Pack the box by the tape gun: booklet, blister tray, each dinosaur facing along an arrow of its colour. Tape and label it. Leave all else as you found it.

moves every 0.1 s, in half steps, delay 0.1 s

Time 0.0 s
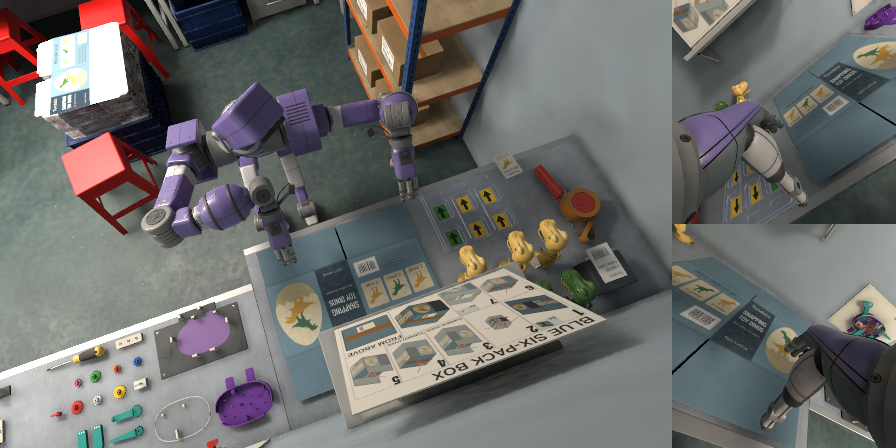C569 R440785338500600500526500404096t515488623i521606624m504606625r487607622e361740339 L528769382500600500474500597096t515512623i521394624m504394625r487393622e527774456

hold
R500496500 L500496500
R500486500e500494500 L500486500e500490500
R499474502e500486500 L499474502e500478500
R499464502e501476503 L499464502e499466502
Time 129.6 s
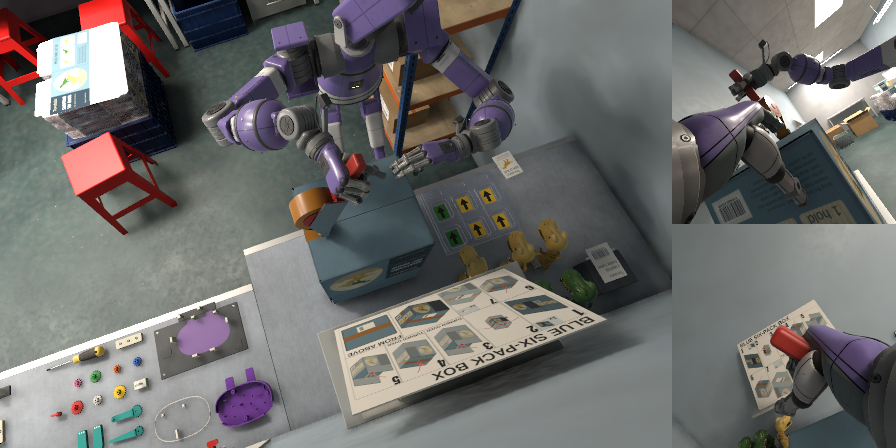C569 R509674333592533477485476404016t503510624i521541565m505540564r490547568e411705397 L529732372428563471558578524096t515512623i521395624m504394625r488394622e605758446

R506508499 L471528490e488510489
R524512504500500500500e508500496 L475522491
R552518513499500504500e524490489 L484512494
R578522521498500506500e541488482 L495506497
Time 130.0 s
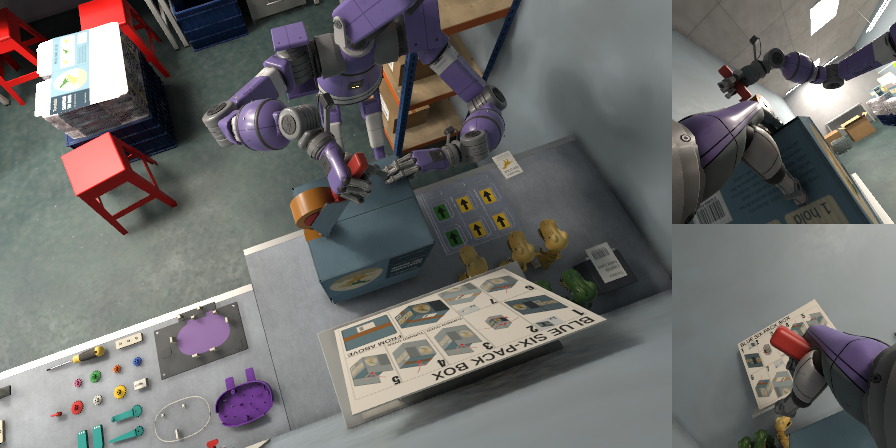C569 R511674334591534477485475404016t503509624i521541565m505540564r490547568e413704397 L523738370426562473558579521096t515512623i521395624m504394625r488394622e602762444

R595524527499502509500e560488475
R603526530499502509500e570486475
R604528528497500508500e576488476 L498502499
R601526529497500508500e580486481
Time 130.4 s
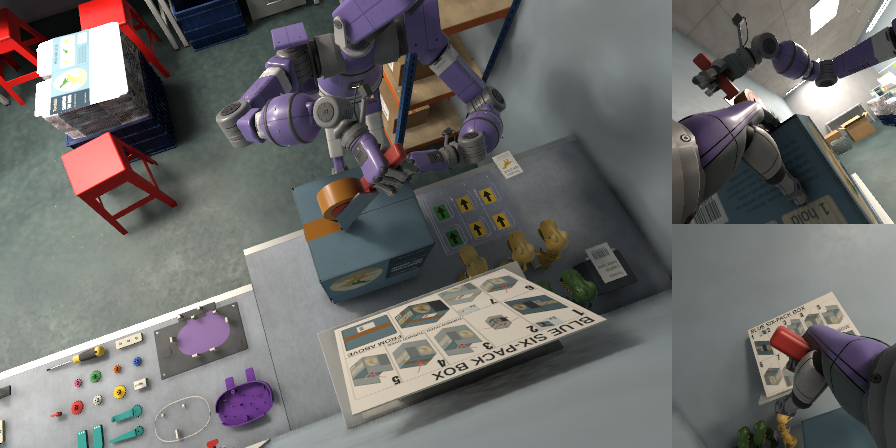C569 R530679340587542476488471405016t503509624i521540566m505540564r490547568e425700392 L522738370426562473558579521096t515512623i521394624m504393625r488394622e601762444

R601528529499502509500e584486486
R600526531498502506500e586488490
R592526525499502504500e581494494
R587522524499500504500e579492500 Lm500502501
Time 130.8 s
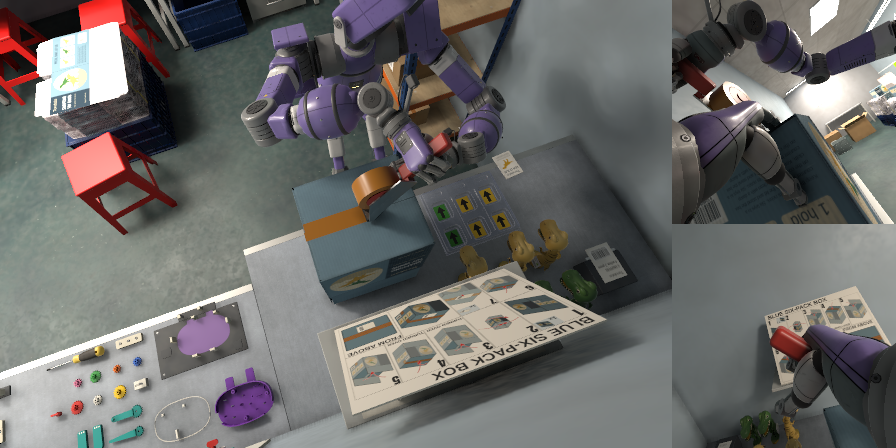C569 R551684347583550474491467406016t503509624i521540566m505540564r490547568e443695390 L522738370426562473558579521096t515512623i521393624m504393625r488394622e601762443

R587524524499500504500e582494504
R584524525498502503500e579498507 Li500502500
R584522525498502503500e579500512 Li500503501
R581524523501500503500e577502515 Li500504501
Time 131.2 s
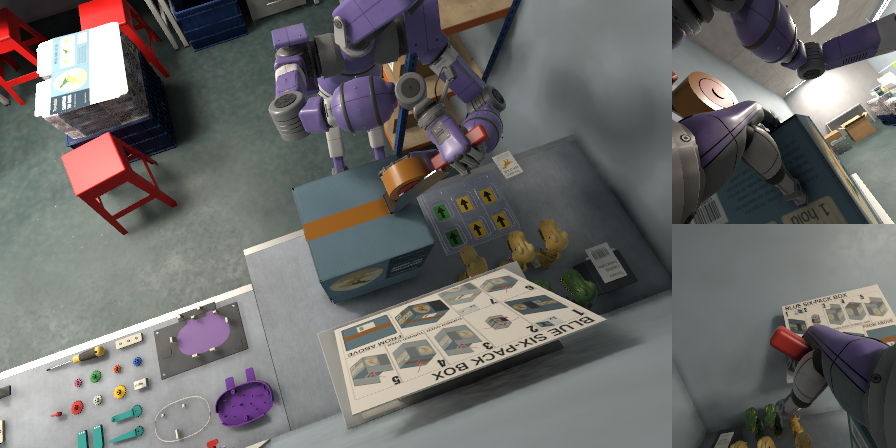C569 R569688353578556473494463407017t503508624i521540566m505540564r490547568e461692391 L522738370426562473558579521096t515513623i521394624m504393625r488394622e601762443

R577522522501500503500e575498521 Li499507502
R567518518499502504500e566490527 Lm499503500
R553514514498502506500e553486528 Li499509503m499503501
R538512511497500505500e539490521 Li500510503
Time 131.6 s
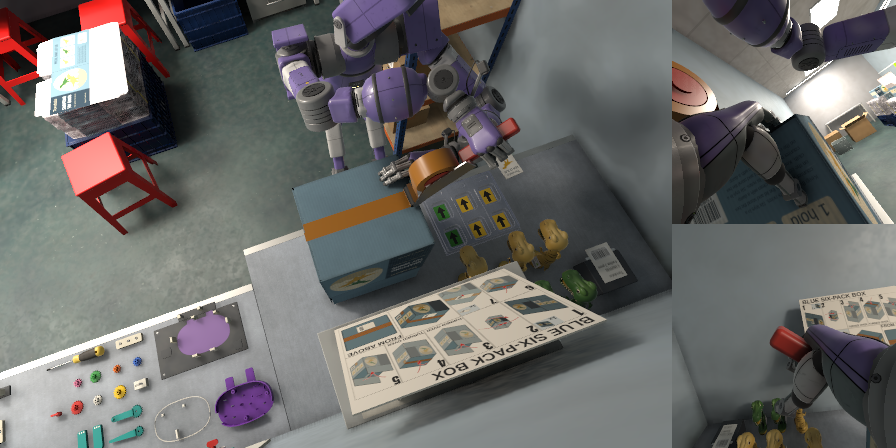C569 R585692358573562472497461408016t503509624i521540566m505540564r490547568e477690396 L522738370426561473558579521096t515513623i521395624m504393625r488394622e601762443

R531518508496500507500e530500516 Li500510503
R524520507496500509500t500502500i499502498m500501499e529500514 Lt501499500i500511502m500502500
R520530506498500511500t500503500i499503498 Li500511503
R511534505496500509500i498503498
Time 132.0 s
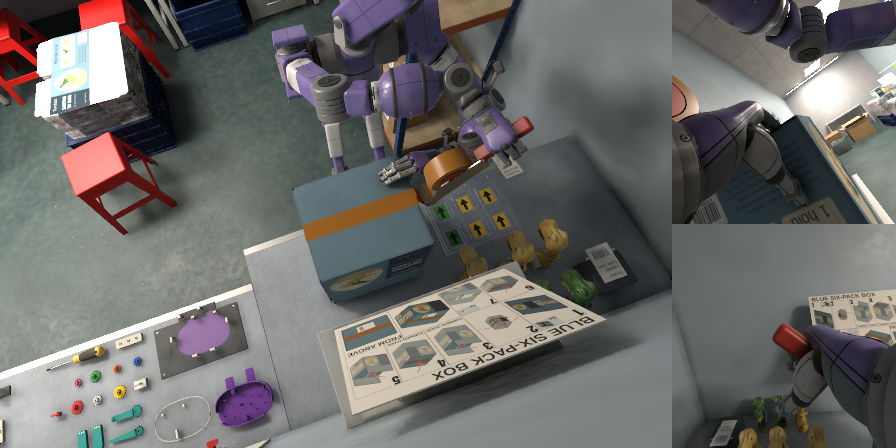C569 R592696360570565470499459409017t503509624i521541565m505540565r490547569e484689400 L522738370426561473557579521096t515513623i521397625m503394626r488394622e601762443

R500532500495500511500m500501497e504518493 Li500511503m501501500
R492526497496500514500t500504500i499502496m500502496 Lt500498501
R486514496496500517500t500506500i501501495m500502495 Lm501500500
R486508496496500517500 Lt500498500i500511502
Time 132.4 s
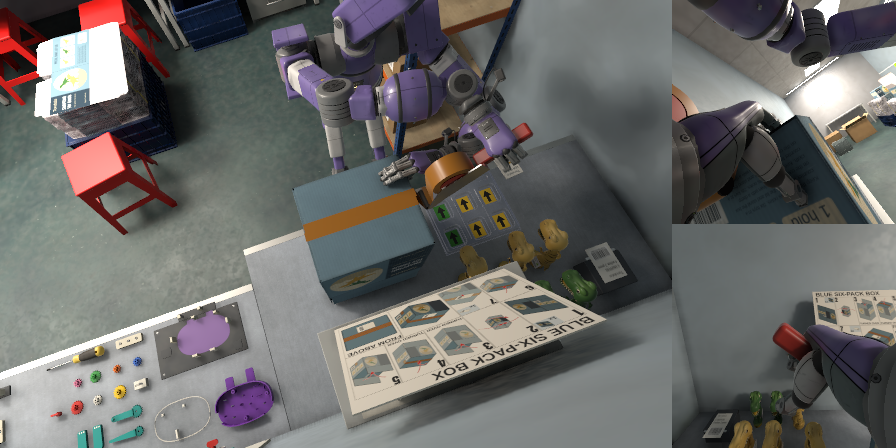C569 R593703360566568469502457410015t503512624i519542565m505540565r490547569e486692399 L522738370426561473557579521096t515513623i521397625m504395626r488394622e601762443

R488504497497500515500 L500506500
R491502499498500513500i501501498m500500499 Lm500499500
R494500498t500502500i501501497 Lt500498501
Ri501502496m499501497 Lt501497501i500512503
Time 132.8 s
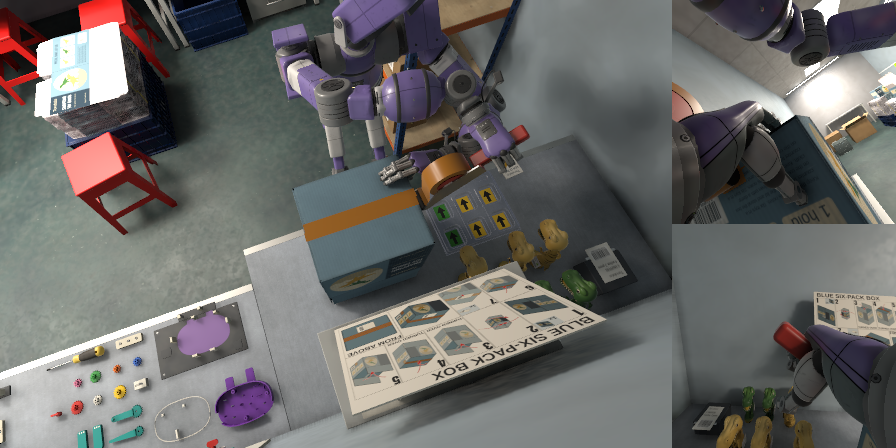C569 R591705360561572468505456411011t503515624i521542565m506540565r490547570e485692399 L522738370426561473557579521096t515512622i521397625m504394625r488394622e601762444

R497500498498500506500m499501495 Lt501496501
Rt499500500i500501495m499502494
hold
hold
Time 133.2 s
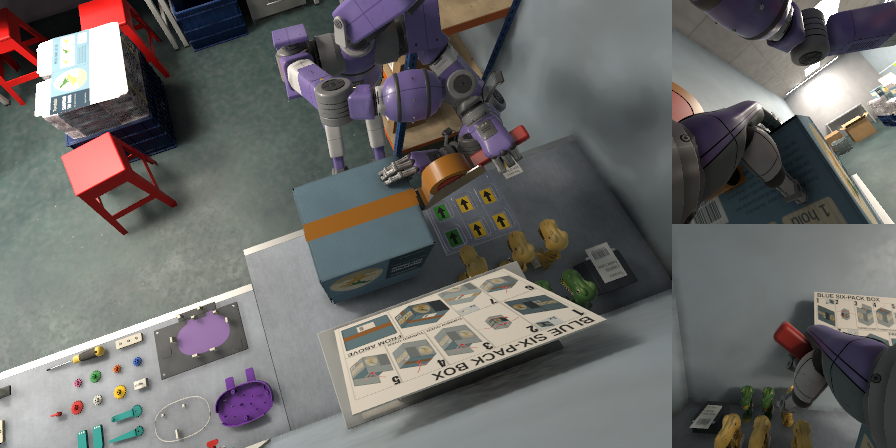C569 R591705360560573467505455411011t503514624i521541565m505540565r490547570e485692399 L522738370426561473557579521096t516510623i521397625m504393625r488394622e601762444

hold
Lt500498500
hold
Li499512503
R494498498
R494498498497500508500
R494500498497500512500
R493500496497500512500i499501499m500501499
R493500496497500512500i499502498m501502498
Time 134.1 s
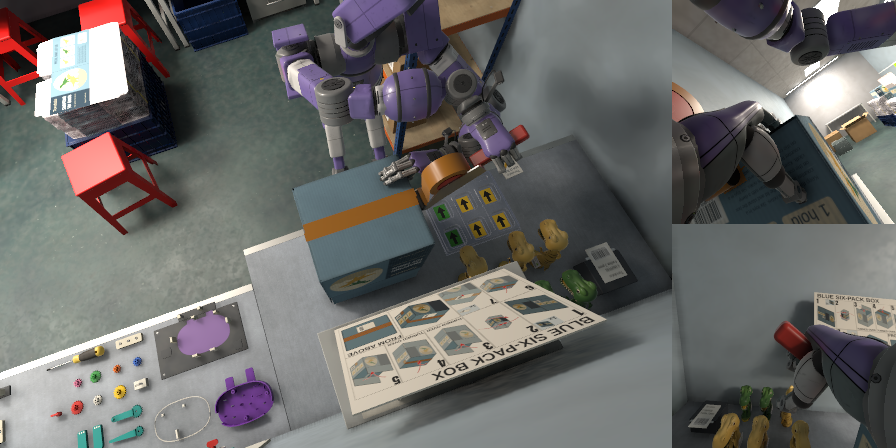C569 R591705360559574467506455411011t502514624i521541564m505540565r490547571e485691400 L522738370426561473557579521096t515510623i521396625m504393625r488394622e601762444

Rm501503497
Rt499504500i499502496m500502495
R496498499497500508500t499506500i499502495m499501494
Rm498501493
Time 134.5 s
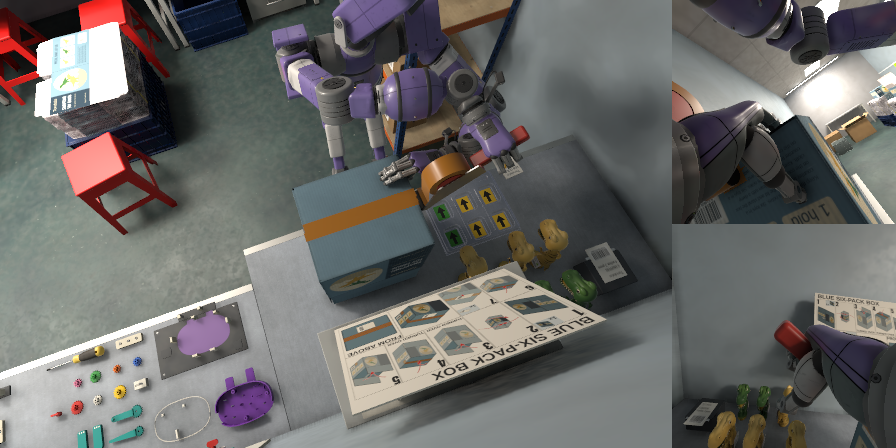C569 R590705359557575466507454411011t502515624i520542565m506540566r490546571e486691400 L522738370426561473557579521096t515510623i521396625m504393625r488394622e601762443

hold
hold
R494498498498500511500
R492500497497500512500
R492500497496498514500
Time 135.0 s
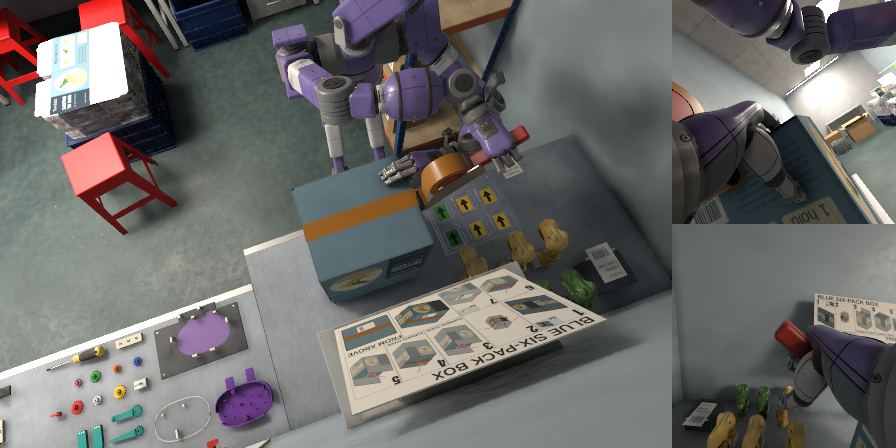C569 R590706360556575465507454412008t501518624i520542565m505539566r490546571e486691400 L522738370426561473557579521096t515510623i521396625m504393625r488394622e601762443

R492498497497498515500 Li500512503
R494498498498500513500i501500498m500501498
Ri502501497m501503496
R494496498i503501496
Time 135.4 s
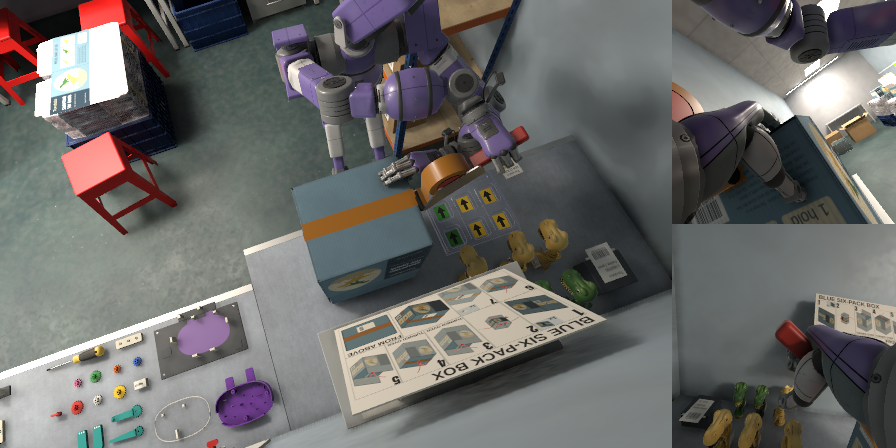C569 R590706359554576465509453412008t501518624i520542565m505539566r490546572e486691400 L522738370426561473557579521096t515509623i521396625m504393625r488394622e601762443

Ri502501495m500502495
Ri501501494m499501494
Ri499501494m498501493 Li500511502
hold
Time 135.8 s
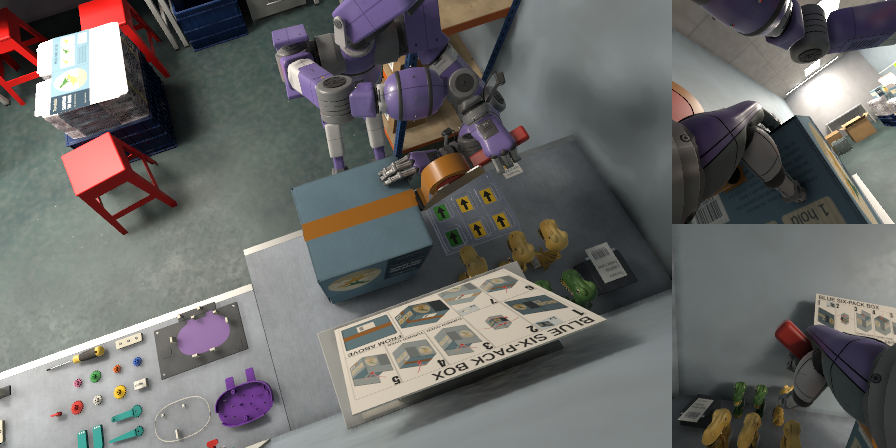C569 R590706359554577465509453412007t501518624i522541565m506539566r490546572e486691400 L522738370426561473557579521096t515509623i521396625m504393625r488394622e601762443

R494498498497500512500
R494498498496500514500
R492498497496500517500 Li500512503
R492498497495500518500
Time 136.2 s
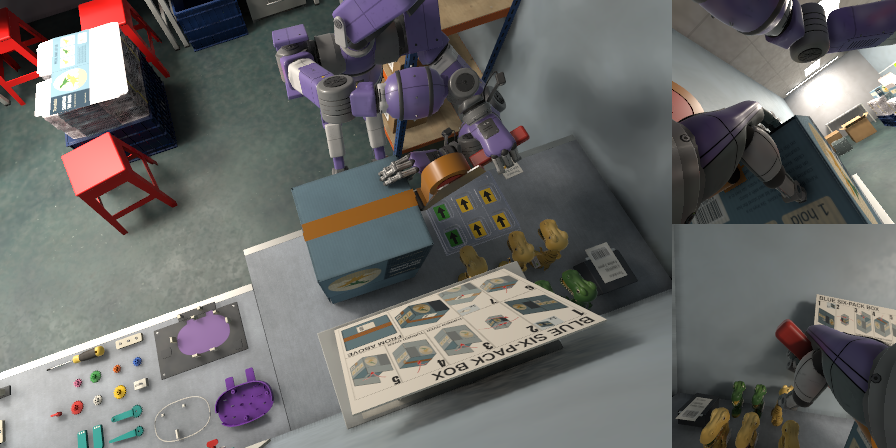C569 R590706359552577464510453412007t501518624i521541564m505539566r490546573e486691401 L522738370426561473557579521096t515509623i521397625m504393625r488394622e601762443

Lt500501501
Lt500503501i500512503
Lt500503500
hold
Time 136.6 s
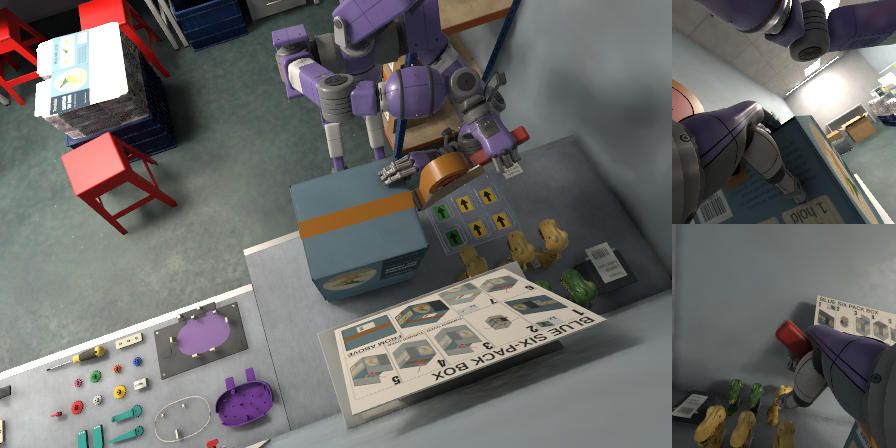C569 R589707359549579463511452413007t501518624i521541564m505539566r490546572e487690401 L522738370426561473557579521096t515512623i521397625m504393625r488394622e601762443

hold
R493498496499500509500
R492500490499504504500
R491502484501506503500 L500506500
R491506482502508501500e502502501
R491508482503508499500e500502500
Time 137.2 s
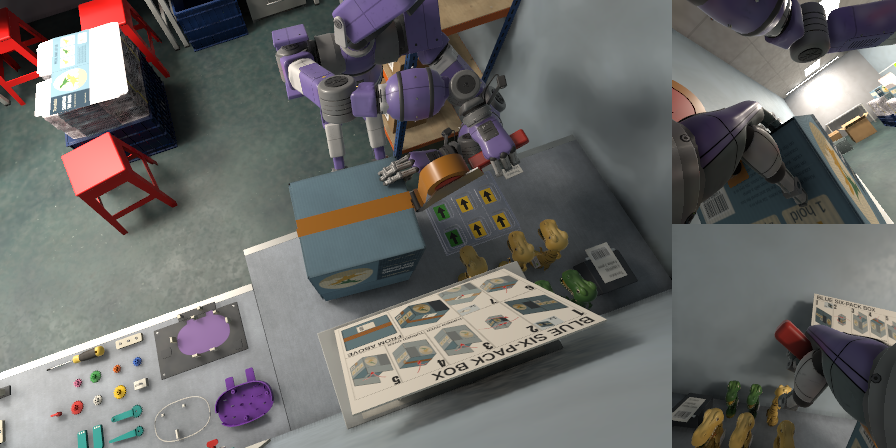C569 R588707357550578462508453412007t501518624i521541564m505539566r490546572e487691401 L522738370426561473557579521096t515512623i522396625m504393625r488394622e601762443

R491510484501506498500e497502498 L501506498
R489512491501504498500e489502495
R489514495501502498500e488504492
R486508496501500498500e483506489 Li499512503
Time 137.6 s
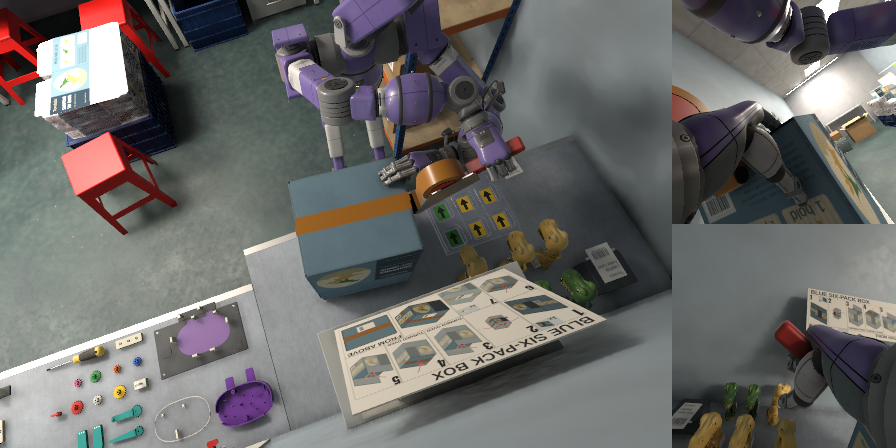C569 R587710355552576462502454411007t501518624i521541564m505539565r490546571e486692400 L522738370426561473557579521096t515512623i522396625m504393625r488394622e601762443

R483500493502500497500e476502489 Lm499501500
R475488491504500491500e466496487
R466472489506500484500e455492484 Li498513503
R462464489506500480500e449494483
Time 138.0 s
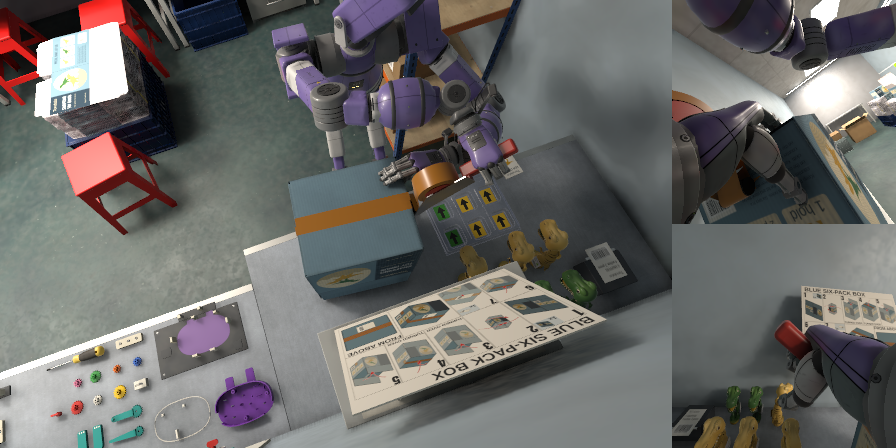C569 R584708354559572463497456410007t501518624i521541564m505539566r490546571e482693397 L522738370426561473557579521096t515512623i522396625m504393625r488394622e601762443

R460462488506498480500e449496483
R465466488506498484500e454498486
R472474491504500491500e469498492
R484484494502500497500e481498497 Lm501501500
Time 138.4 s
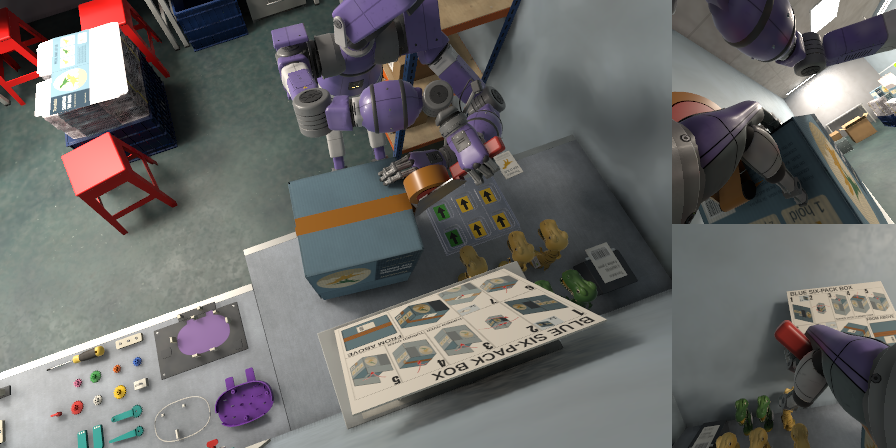C569 R578701352571562466490462408007t501518624i521541564m505539566r490546572e472693393 L522738370426561473557579521096t515512623i520396625m503394625r488394622e601762443

R492494497e490496501 Lm501500500
Re496494502 Li500512503
hold
hold
hold
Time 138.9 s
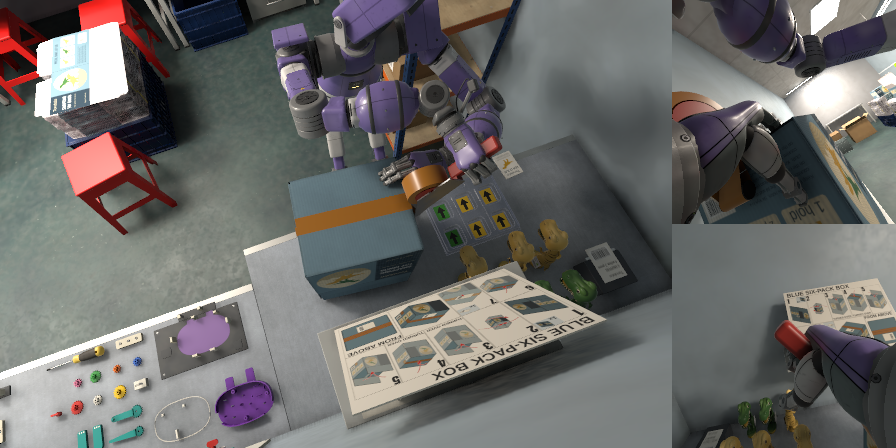C569 R577699352573560467489463408007t501518624i521541564m505539566r490546571e470693393 L522738370426561473557579521096t515512623i521396625m504393625r488394622e601762443

L500500500500500500500
hold
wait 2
R499498497 Lt500501500i500510502r500499499
R504496498499500504500 Lt500507497i500501501m500494497r500494496
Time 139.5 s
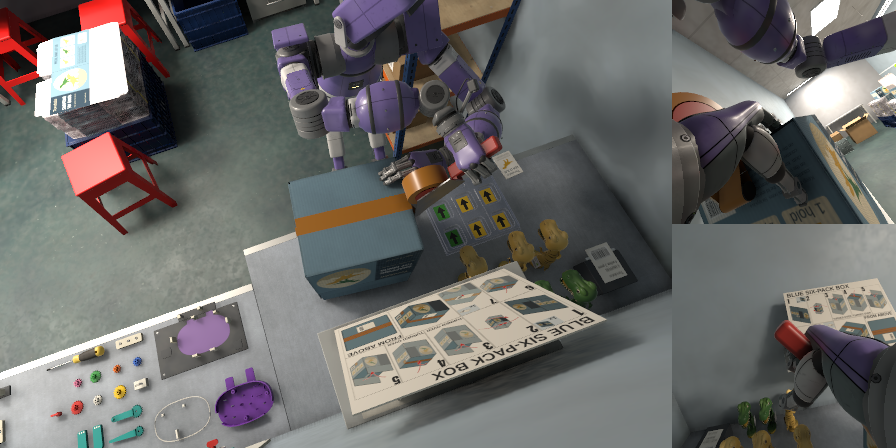C569 R577699351573560467489463408007t501518624i521541564m505539566r490546571e470693393 L522738370425561473557580521096t515512623i521398625m504393625r488394622e601763443

R511496498500500500500 Lt500512494i500496498m500489493r500492495
R519492496501502498500 Lt500515491i499486493m500484489r500484490
R524484497501502498500i499502499m501502498 Lt501515489i499479486m500486489r500483488
R523470498499502497500i499503498m502503498 L502498501t499513489i500478485m500487490
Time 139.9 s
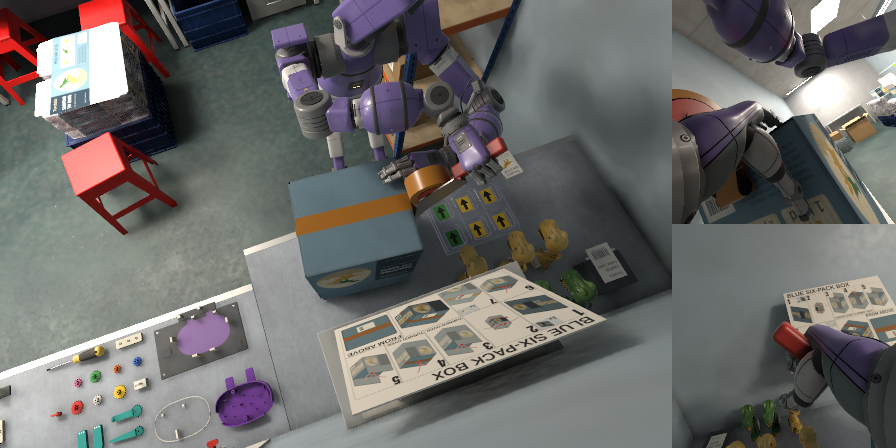C569 R580698350575558467486464408007t500518624i521541564m505539565r490547570e473694393 L522738370426561473557579521096t515526616i520389621m504380617r488381614e601763443

R517452499t501502500m502504498 L502490501i501485488m500492493r500492493
R513434502e522472524 L499482502t497504496i501493494m500495496r500496496
R509424504501500503500i500502495m500503496e522460532 L501478503t499502498
R507422504t500505500i501501495m499502495e520454538 L503478507501500498500t501501499
